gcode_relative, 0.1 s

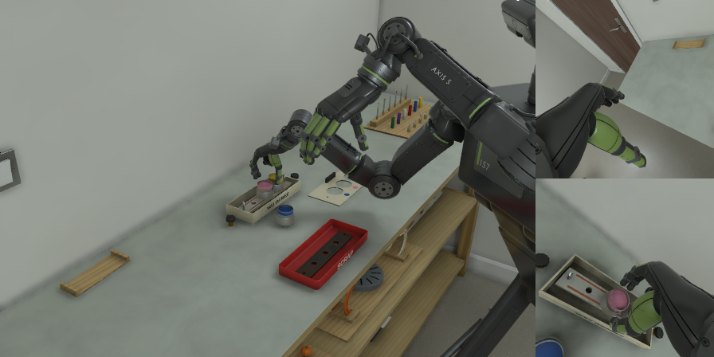R 463 -543 94, 0 -1 -100, 58 -81 1, 57, tips 15 11 124, 24 83 126, 6 83 125, -9 40 66, -21 40 59. L 534 44 450, 0 0 -100, -100 0 0, 96, tips 15 12 123, 21 -106 124, 4 -106 125, -13 -107 122, -28 -104 102. Base. Camera 965 909 885, -29 -84 -46, -95 33 0

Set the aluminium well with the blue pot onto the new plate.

T1 G91 G1 X-2.8 Y21.9 Z0.1 A0.0 B0.0 C0.0 S57.6
